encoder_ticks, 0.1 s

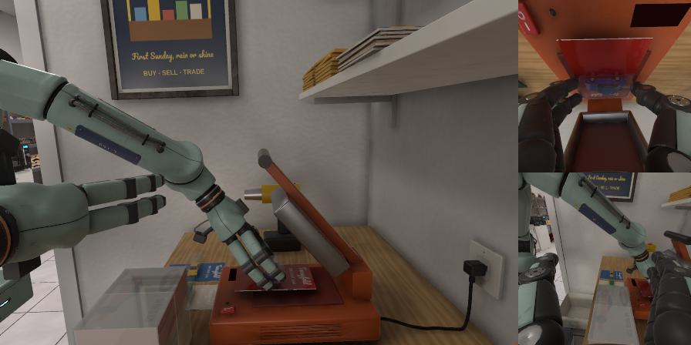R joints 10 26 1 105 32 101 -72, 538 -73 330, -7 100 -7, 100 7 -1, 152, tips 0 -92 177, 15 90 178, -15 90 178. L joints -50 61 -63 94 -108 -26 59, 788 138 114, 60 3 -80, -5 100 0, 85, tips 0 56 177, 15 -51 178, -15 -52 178. Torso joints 541. Camera 772 -489 427, 0 98 -17, 100 -1 -4
2162,2346,2057,3245,2412,3192,1229,152,0,-92,177,15,90,178,-15,90,178,1478,2739,1326,3115,817,1748,2714,85,0,56,177,15,-51,178,-15,-52,178,541

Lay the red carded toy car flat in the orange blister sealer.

2162,2346,2057,3245,2412,3193,1229,152,0,-92,177,15,90,178,-15,90,178,1507,2770,1329,3059,817,1729,2742,70,0,41,176,15,-39,177,-15,-40,177,541
